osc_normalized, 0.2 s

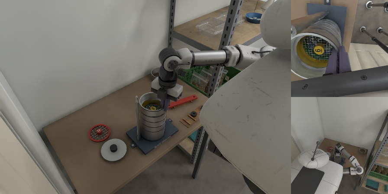R 534 -22 205, -1 5 -100, -95 -32 0, 3. Base. Camera 116 394 809, 58 -44 -68, -62 -79 -2

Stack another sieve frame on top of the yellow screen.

[0.000, 0.000, 0.000, 0.000, 0.000, 0.000, 0.70, 0.000, 0.000, 0.000]
